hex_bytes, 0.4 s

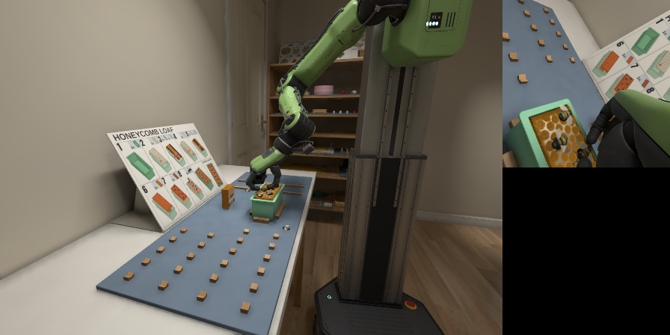R 35 252 698, -2 98 21, -98 2 -18, 10, tips 17 29 107, 18 65 108, 7 44 74, -10 40 65. Base. Camera 330, 0 25 97, 100 1 0

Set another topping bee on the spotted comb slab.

7D985B6AB74082E729CA27F37A28017F6861801800800800800800800800800800
